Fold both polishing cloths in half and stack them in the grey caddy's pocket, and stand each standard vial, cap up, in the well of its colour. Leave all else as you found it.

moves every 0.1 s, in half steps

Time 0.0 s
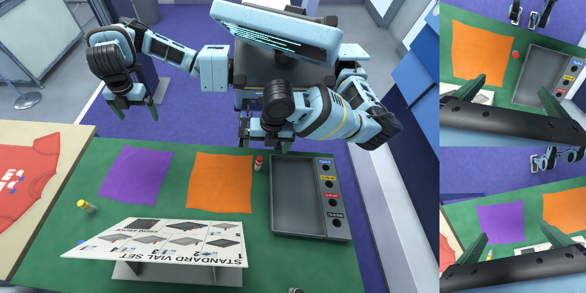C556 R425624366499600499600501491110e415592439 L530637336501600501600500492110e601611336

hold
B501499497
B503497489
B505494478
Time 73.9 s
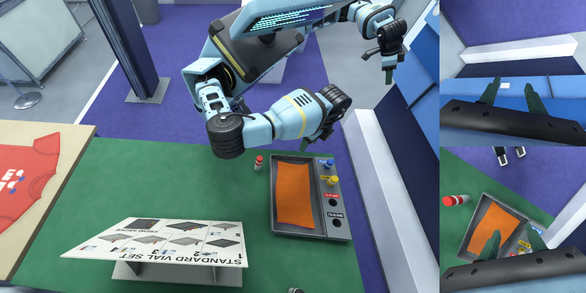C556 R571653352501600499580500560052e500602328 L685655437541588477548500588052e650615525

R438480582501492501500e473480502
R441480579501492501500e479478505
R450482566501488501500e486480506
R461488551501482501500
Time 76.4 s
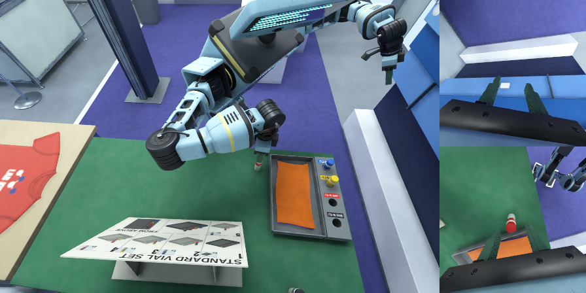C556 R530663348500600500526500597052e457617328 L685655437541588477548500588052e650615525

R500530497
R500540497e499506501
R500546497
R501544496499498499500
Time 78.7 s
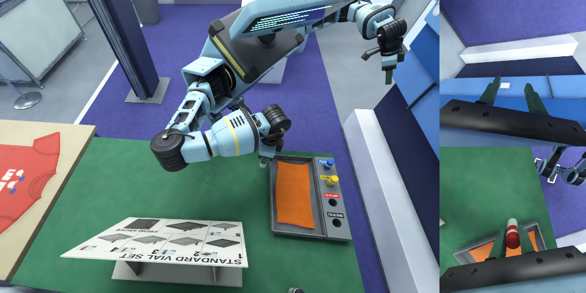C556 R536664343500600499532501595024e460617327 L685655437541588477548500588052e650615525

R573482453500526500500e562478486
R583490449499530499500e572486487
R587496444500532500500e577488490
R588494443500532500500e579488494
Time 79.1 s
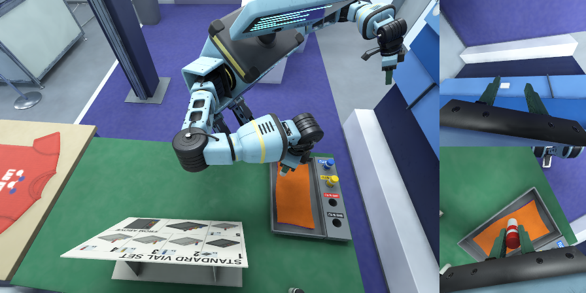C556 R554661331499600501553500585024e476613324 L685655437541588477548500588052e650615525

R587496444499532499500e578490498
R587496444499532499500e579494503
R587494442499532499500e585492508
R586496443497532500500
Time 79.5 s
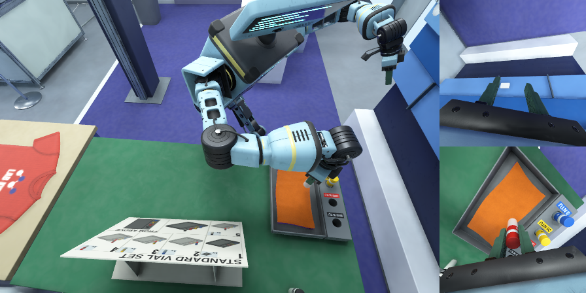C556 R573660318499600501572500570024e495611325 L685655437541588477548500588052e650615525

R587496444496532499500
R583498446499530499500
R569508455499524499500
R551518466499518499500
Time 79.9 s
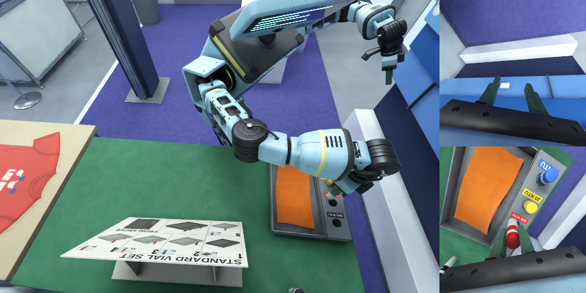C556 R589660308499600501585500553024e515612330 L685655437541588477548500588052e650615525

R529520481499510499500
R510518493499504499500
R500512497
hold
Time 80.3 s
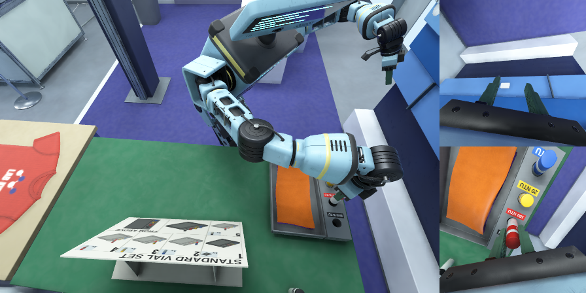C556 R592663306500600500586500551024e519614331 L685655437541588477548500588052e650615525

hold
hold
R500500500
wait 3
R500502497
R500506497
R500510497
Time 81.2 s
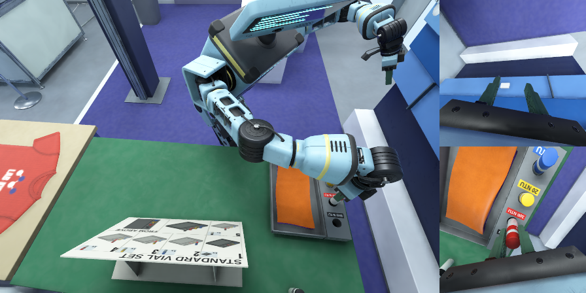C556 R592664306500600500586500551024e520615331 L685655437541588477548500588052e650615525

R500510497
R500510497
R499510499e499500499
R499512499e499498499
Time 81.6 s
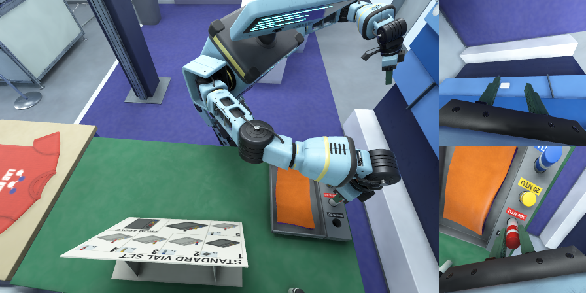C556 R591666305500600500586500551024e519615331 L685655437541588477548500588052e650615525

R500512500
R500512500
R500510500
R500510500
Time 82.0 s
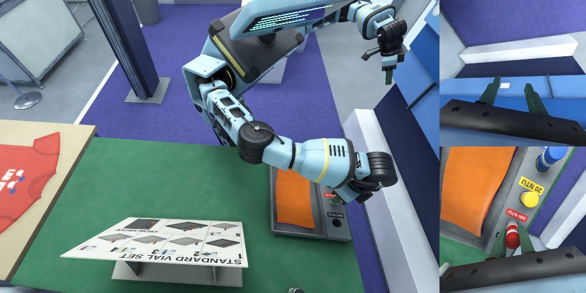C556 R591669305500600500586500551024e519616331 L685655437541588477548500588052e650615525

R500510500
R500512500
R500512500
R500510500
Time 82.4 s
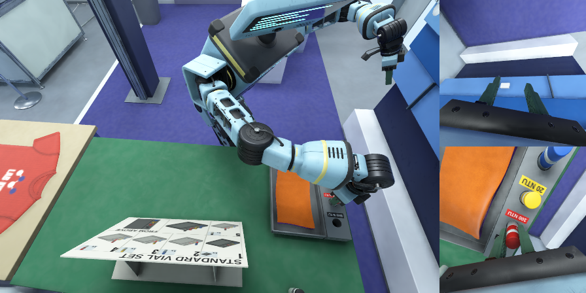C556 R591672305500600500586500551024e519618331 L685655437541588477548500588052e650615525

R500510500
R500512500
R500512500
R500508500
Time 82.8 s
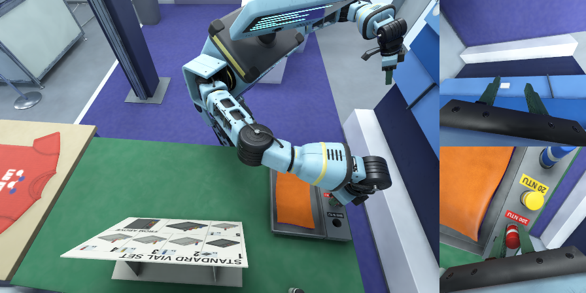C556 R591674305500600500586500551024e519619330 L685655437541588477548500588052e650615525

R500504500
hold
hold
R500502500500500500528
hold
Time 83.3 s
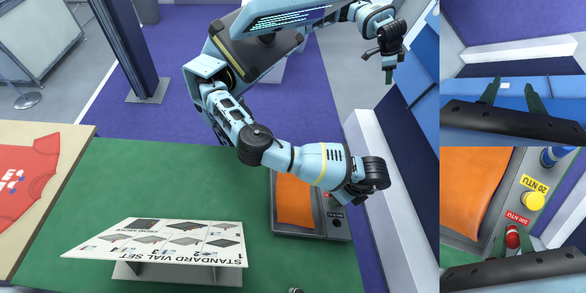C556 R591674305500600500586500551025e519619330 L685655437541588477548500588052e650615525

hold
hold
hold
hold
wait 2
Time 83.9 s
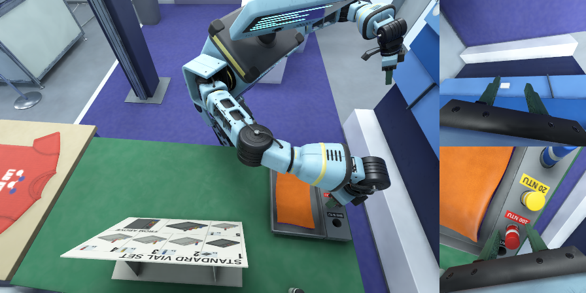C556 R591675305500600500586500551052e519619330 L685655437541588477548500588052e650615525

R500488500
R500470500
R497448503499502501500
R492432509
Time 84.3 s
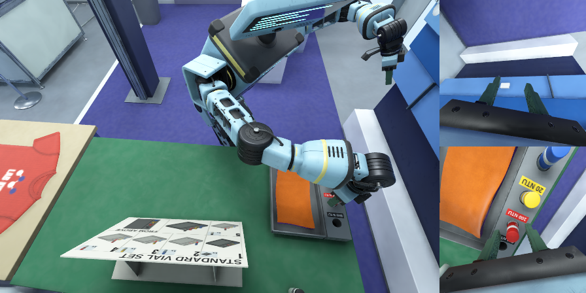C556 R591668305500600500587501550052e519616331 L685655437541588477548500588052e650615525

R477424519496504499500e467454494
R460426531493508499500
R446430543493512499500
R440434548491514497500
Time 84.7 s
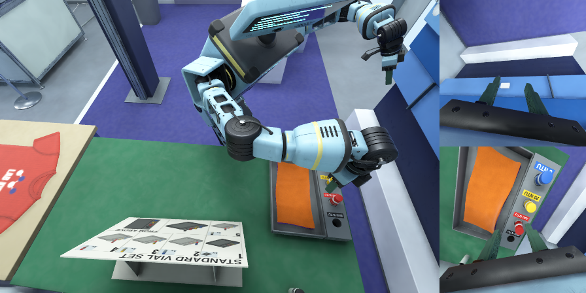C556 R584652312501600495589502545052e509607329 L685655437541588477548500588052e650615525

R439442536489516498500
R443450518487518499500e439468498
R446466482486520498500
R450482448481524496500
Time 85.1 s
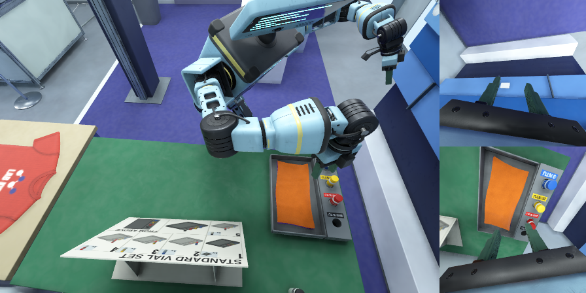C556 R571641315502599484595503532052e495601327 L685655437541588477548500588052e650615525

R453496427481528496500
R457498417480528495500
R456502413479528497500e466502498
R458506412479526497500e472504498
